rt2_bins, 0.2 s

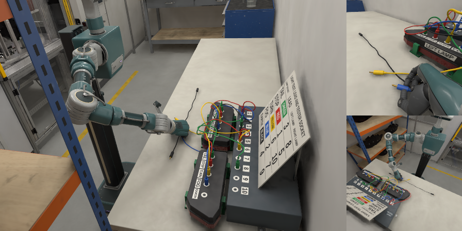R 449 -148 -4, -29 45 -84, 85 52 -1, 0, tips 18 36 105, 19 58 106, 6 44 67, -10 41 59, -21 40 54. Base. Camera 780 -1138 788, -28 79 -55, 96 27 -10

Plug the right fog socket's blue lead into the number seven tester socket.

0 128 128 128 128 128 128 254 128 130 127 128 126 127 128 128 127 128 128 127 128 128 127 128 128 128
